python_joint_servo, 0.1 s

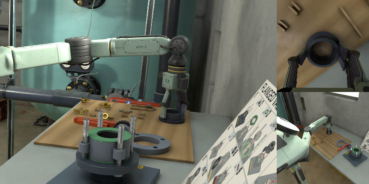R joints -50 98 86 56 -94 -98 39, 842 242 37, 0 0 -100, 71 70 0, 76. Torso joints 583. Base. Camera 827 -1082 376, -9 98 -20, 99 10 8
arm.servo_j([-0.868, 1.704, 1.498, 0.978, -1.640, -1.704, 0.673])
arm.gripper.move(0.076)
torso.move(0.583)
base.move(0.000, 0.000, 0.000)

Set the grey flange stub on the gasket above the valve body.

arm.servo_j([-0.867, 1.710, 1.493, 0.977, -1.642, -1.711, 0.671])
arm.gripper.move(0.068)
